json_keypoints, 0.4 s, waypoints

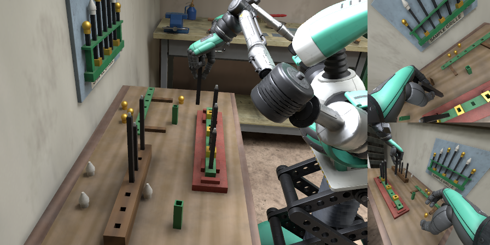R 426 -395 278, 2 42 -91, 84 49 24, 43, tips 15 18 124, 24 75 126, 6 76 125, -10 41 66, -21 39 60. L 506 4 272, 0 0 -100, -100 -4 0, 2, tips 15 -34 124, 16 -56 126, 7 -45 63, -10 -43 56, -22 -42 50. Base. Camera 497 935 615, 5 -88 -48, -100 -8 5
{"right": {"points": [424.5, -445.3, 387.1, 400.1, -410.1, 270.8, 452.6, -379.5, 285.8], "thumb": [14.9, 17.9, 124.0], "index": [24.0, 75.5, 125.7], "middle": [6.2, 75.5, 125.1], "ring": [-9.7, 40.5, 65.9], "little": [-21.2, 39.0, 59.5]}, "left": {"points": [506.4, 3.5, 392.2, 495.5, 3.3, 272.2, 517.1, 4.1, 272.2], "thumb": [15.1, -33.8, 124.1], "index": [16.0, -56.1, 125.7], "middle": [6.7, -44.6, 62.7], "ring": [-9.6, -42.8, 55.8], "little": [-21.9, -41.6, 50.5]}, "base": [0.0, 0.0, 0.000]}

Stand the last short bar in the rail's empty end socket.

{"right": {"points": [424.3, -445.2, 387.2, 399.8, -410.0, 270.8, 452.5, -379.3, 286.0], "thumb": [15.0, 17.8, 124.0], "index": [23.9, 75.5, 125.7], "middle": [6.2, 76.1, 125.1], "ring": [-9.8, 40.6, 65.4], "little": [-21.0, 38.9, 59.6]}, "left": {"points": [464.4, -154.4, 353.5, 454.8, -153.3, 233.5, 474.7, -152.6, 233.5], "thumb": [16.2, -43.0, 121.9], "index": [18.1, -46.3, 122.5], "middle": [6.7, -44.6, 62.5], "ring": [-9.8, -43.0, 55.7], "little": [-21.2, -40.8, 51.1]}, "base": [0.1, 0.0, 0.000]}
